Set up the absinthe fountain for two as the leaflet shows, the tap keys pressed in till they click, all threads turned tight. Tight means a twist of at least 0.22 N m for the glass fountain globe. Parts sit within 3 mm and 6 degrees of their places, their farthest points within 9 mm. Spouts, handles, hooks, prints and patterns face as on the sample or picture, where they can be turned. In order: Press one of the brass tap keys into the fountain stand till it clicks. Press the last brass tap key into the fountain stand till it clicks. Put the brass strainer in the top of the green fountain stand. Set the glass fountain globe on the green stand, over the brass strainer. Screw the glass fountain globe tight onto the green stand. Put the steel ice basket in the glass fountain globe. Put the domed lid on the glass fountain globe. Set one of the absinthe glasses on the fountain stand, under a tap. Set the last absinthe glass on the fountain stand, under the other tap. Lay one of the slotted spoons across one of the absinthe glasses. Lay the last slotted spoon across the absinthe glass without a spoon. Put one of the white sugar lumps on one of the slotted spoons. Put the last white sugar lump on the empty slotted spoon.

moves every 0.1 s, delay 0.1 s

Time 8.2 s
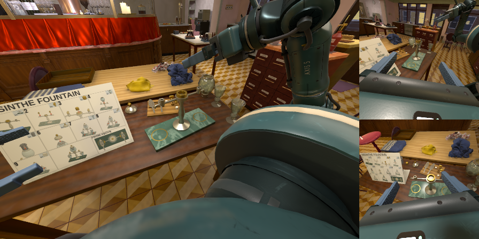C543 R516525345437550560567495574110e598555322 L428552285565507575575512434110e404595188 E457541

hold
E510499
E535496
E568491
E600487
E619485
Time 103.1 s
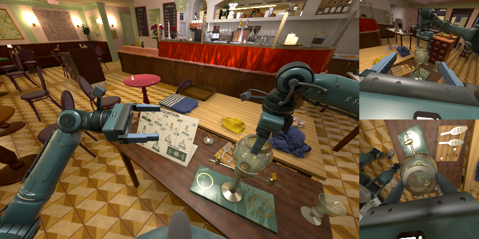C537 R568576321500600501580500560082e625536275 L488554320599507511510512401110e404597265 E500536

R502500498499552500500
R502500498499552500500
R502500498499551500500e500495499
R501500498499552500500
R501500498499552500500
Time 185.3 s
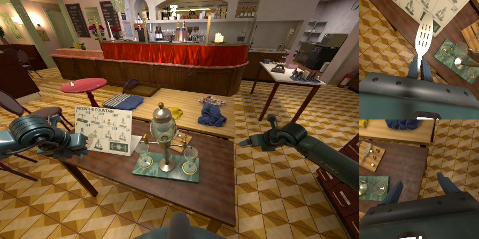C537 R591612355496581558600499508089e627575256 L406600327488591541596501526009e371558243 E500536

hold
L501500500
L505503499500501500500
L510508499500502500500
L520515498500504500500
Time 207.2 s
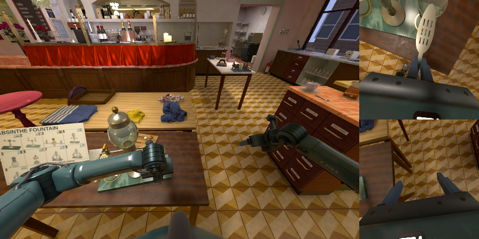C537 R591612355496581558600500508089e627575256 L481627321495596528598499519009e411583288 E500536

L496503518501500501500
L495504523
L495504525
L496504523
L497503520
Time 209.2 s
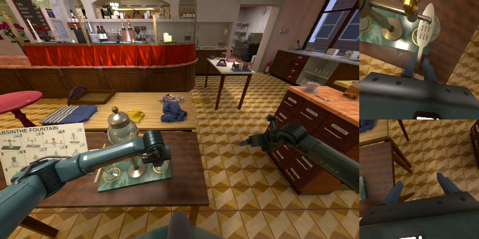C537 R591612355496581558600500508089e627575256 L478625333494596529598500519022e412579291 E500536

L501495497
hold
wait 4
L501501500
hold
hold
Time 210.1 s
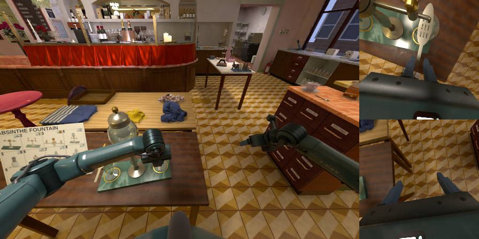C537 R591612355496581558600500508089e627575256 L479624333494596528598500519022e412579291 E500536

hold
L497495499501501500500
L494488497502502500500
L490478495503503500500
L486470493503505500500
L482462492504507500500
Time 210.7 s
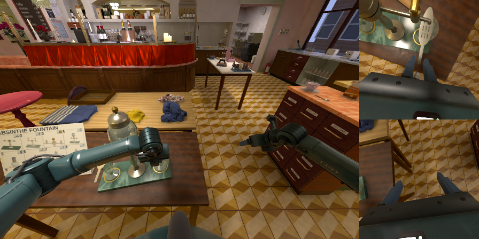C537 R591612355496581558600500508089e627575256 L476617331496595532599499516022e407575290 E500536

L479456491505507500500
L477454491505507500500
L477454493505508500500
L476454494505508500500
L474454495506508500500
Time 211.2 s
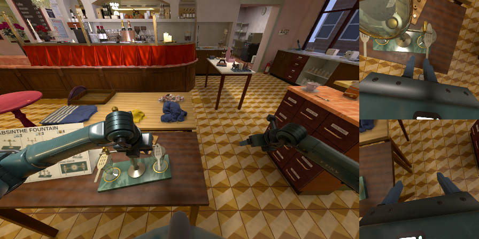C537 R591612355496581558600500508089e627575256 L463591326502591542600498500022e393564284 E500536

L472455497506509500500
L471457499506509500500
L470457501507509500500
L470459503507509500500e476478469
L472462504506509500500
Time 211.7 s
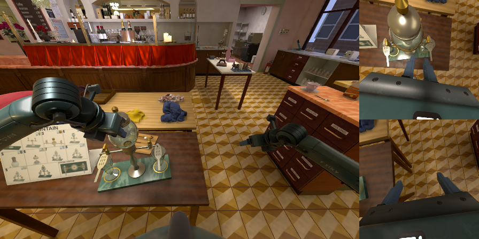C537 R591612355496581558600500508089e627575256 L448569326509585552599500484022e379551270 E500536

L477469504505508499500
L484479504504505499500
L490487503502503500500
L495494502
hold
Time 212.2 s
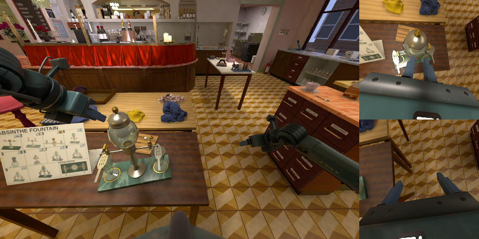C537 R591613355496581558600500508089e627575256 L439556328515581556596501474022e375547262 E500536

hold
hold
B502502506
B506505518
B511509532
B516513544
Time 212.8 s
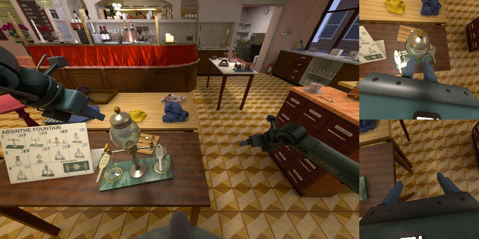C537 R591613355496581558600500508089e626575257 L439556328515581556597501474022e374548262 E500536

B519516554
B521518562
B523520570
B525522574
B525522575
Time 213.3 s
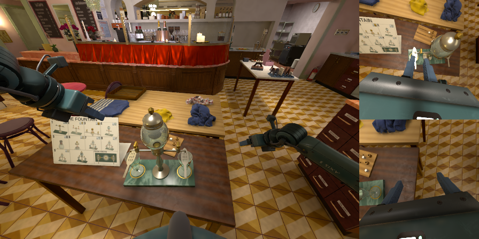C537 R591613355496581558600500508089e627575256 L439556328515581556597501474022e375547262 E500536

B525523576
B524522573
B523520569
B521517562
B518515552
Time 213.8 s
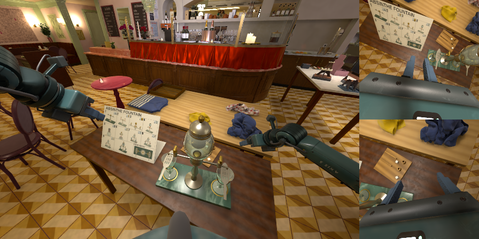C537 R591613355496582558600499508089e627575256 L439557328515581556596500474022e375547262 E500536

B514512542
B510508529
B505504516
hold
hold
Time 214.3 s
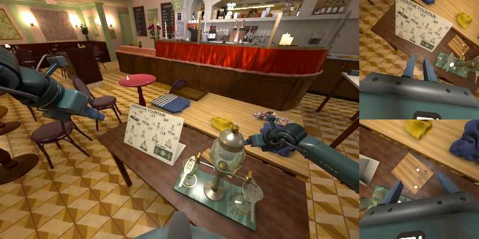C537 R591613355496582558600499508089e627575256 L439557328515581556596500474022e375547262 E500536

hold
hold
hold
R499502500500496500460
R499503500499492499460
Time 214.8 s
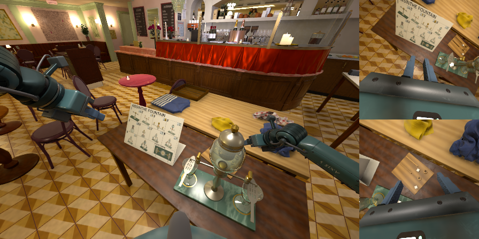C537 R591613355495581558599499510087e627575256 L439556328515581556597501474022e375547262 E500536

R498505500499488498460
R497507500499484498460
R497508499499482498461
R498509499498482498500
R497509499498481498500
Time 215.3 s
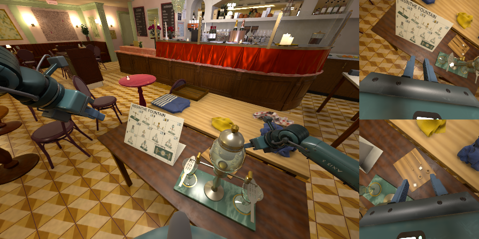C537 R590616355483583553594497535047e627573257 L439556328515581556596501474022e375548262 E500536

R496510499499481498500
R496511498499481498500
R496512498498481498500
R496513499498481498500
R496515499499481498500
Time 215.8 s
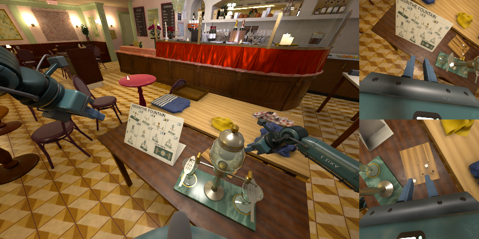C537 R588622354469586541575496566030e625575260 L439556328515581556597501474022e375548262 E500536

R497516499499481498500
R497517498498481497500
R496517498498481497500
R496518499499481498500
R496520498499481498500
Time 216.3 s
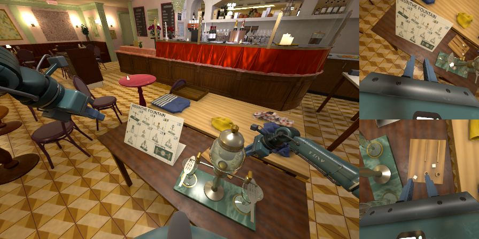C537 R586632353459588524544496590030e620578266 L439556328515581556597501474022e375547262 E500536

R496520498499481498500
R496521498498481498500
R496522499498482497500
R496522499499482497500
R497522498499481498500
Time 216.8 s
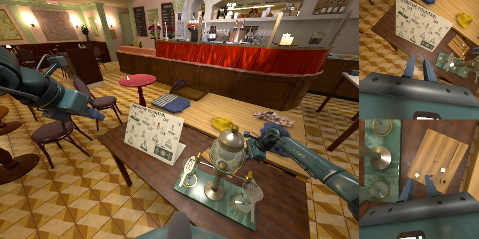C537 R584643352457590508514498599030e612582275 L439556328515581556597501474022e375547262 E500536

R497522498499481498500
R497522498499482498500
R498518499499486498500
R499512500499491498500
R499506500
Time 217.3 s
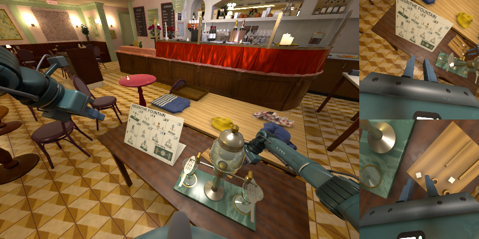C537 R582653351459591493483500599030e602583283 L439556328515581556597501474022e375547262 E500536

hold
R500500500500500500500
hold
hold
R498503499
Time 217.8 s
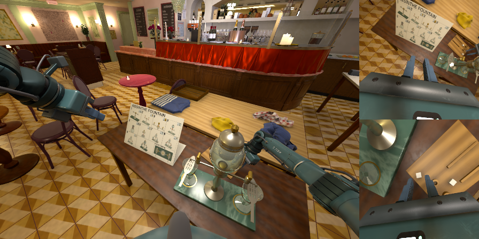C537 R582654351460591492481501598030e602583284 L439556328515581556596501474022e375547262 E500536

R495507498
R491512498500501500500
R489515498
R491515498
R495513499
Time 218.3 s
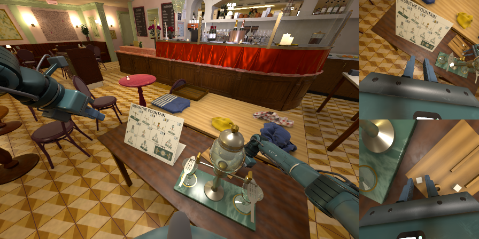C537 R578660350460591492482501598030e599586284 L439556328515581556597501474022e375547262 E500536

R498511499
R499509500
R500505500
hold
hold
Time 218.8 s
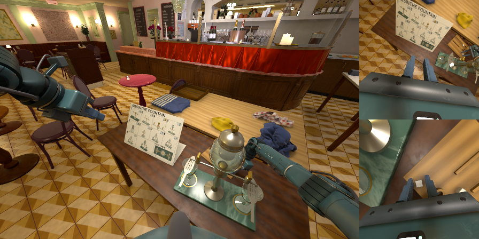C537 R577664350460591492482501598030e597587285 L439556328515581556597501474022e375548262 E500536

R501500500500501500484
hold
hold
hold
R500497500
R500491500
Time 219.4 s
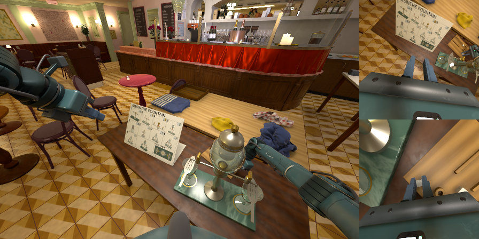C537 R577664350460591492483501599016e597587284 L439556328515581556597501474022e375547262 E500536

R500483499
R501474499500501500500
R504465497500505500500
R509459492500510500500
R513456487500513500500
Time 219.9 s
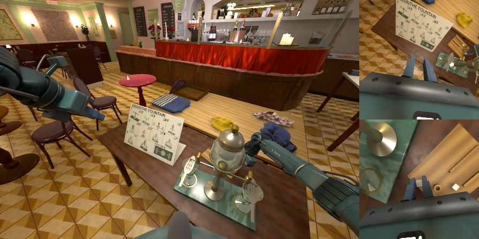C537 R579651349460592495488500599016e609582278 L439556328515581556596501474022e375547262 E500536

R514454482500515501500e534486469
R514455477500516501500
R513459471500515500500
R511464465500515500500
R508472458499515501500
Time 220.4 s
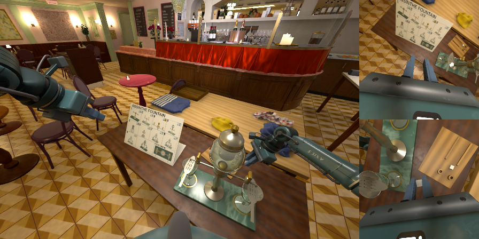C537 R587626335462592508519499598016e628571258 L439557328515581556596501474022e375548262 E500536

R505482452499514501500
R501492450500512501500
R498499451500511501500
R497504456499509501500
R497506466499506501500
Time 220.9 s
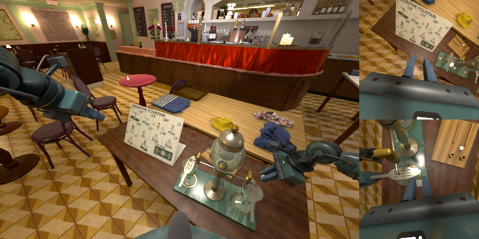C537 R588621310464592517540499591016e638544238 L439557328515581556597501474022e375548262 E500536

R498505478500504500500
R499503489500502500500
R500502496
R500501499
hold
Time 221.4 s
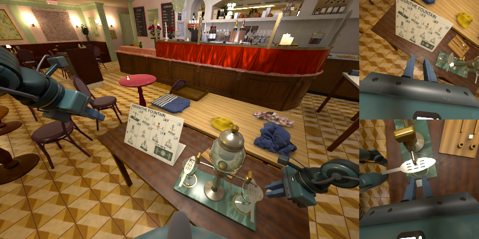C537 R587623304465592518544499590016e638537236 L439557328515581556597501474022e375548262 E500536

hold
hold
hold
R501500500
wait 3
R496502503
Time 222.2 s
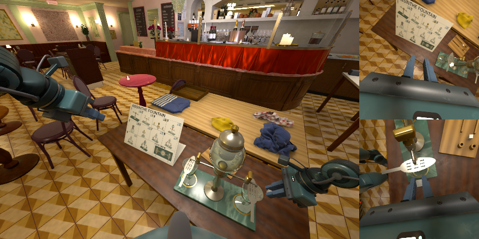C537 R587623304465592518544499590016e638537236 L439557328515581556596501474022e375548262 E500536

R492503505
R487505507
R483506509
R482505509
R484503507
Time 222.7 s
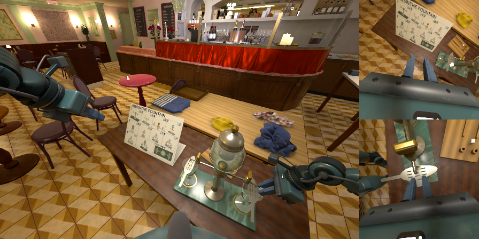C537 R579626308465592518544499590016e638549239 L439557328515581556597501474022e375548262 E500536

R488502505
R491502504
R496504503
R498504501500500500510
R500503500
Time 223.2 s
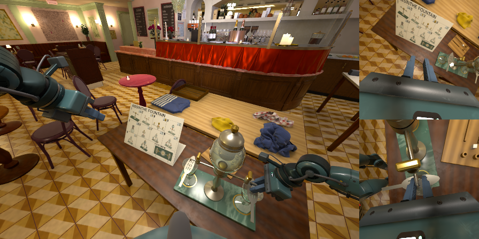C537 R576627309465592518544499590021e637555241 L439557328515581556596501474022e375548262 E500536

hold
hold
R501500499
R504497498
R508494496
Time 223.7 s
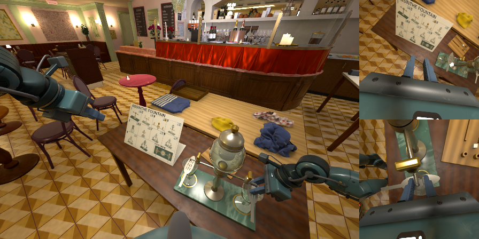C537 R577627309465592518544499590026e637554240 L439557328515581556596501474022e375548262 E500536

R515490493
R519487491
R517488492
R511492494
R505497497
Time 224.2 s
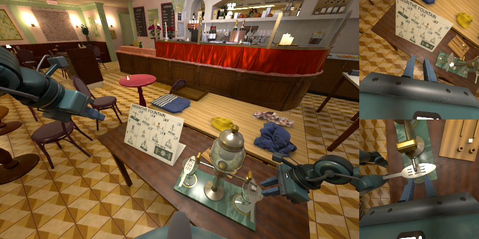C537 R585621305465592518544499590026e638539237 L439557328515581556597501474022e375548262 E500536

hold
R501500500
hold
hold
R502499504501503500500
R505497509501506501500
